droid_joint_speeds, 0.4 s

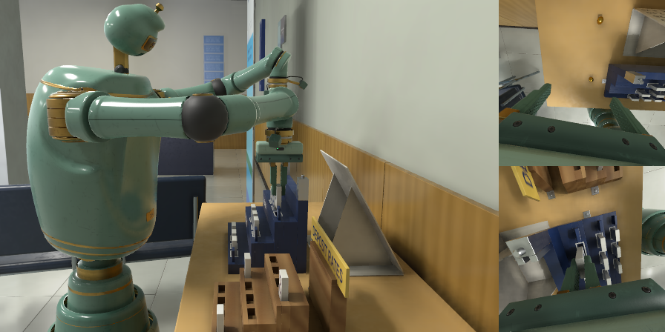R joints 101 20 -88 90 -126 113 -68, 511 -61 192, 0 0 -100, -98 -18 0, 11. L joints 115 61 -83 98 156 -141 94, 477 352 323, 0 0 -100, 0 -100 0, 110. Torso joints 281. Base. Camera 580 -1152 441, -13 98 -17, 99 13 1

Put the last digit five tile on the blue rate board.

[-0.05, 0.00, 0.00, 0.00, -0.04, -0.02, 0.01, 1.00, 0.00, 0.00, 0.00, 0.00, 0.00, 0.00, 0.00, 0.00, -0.001, 0.000, 0.000, 0.000]
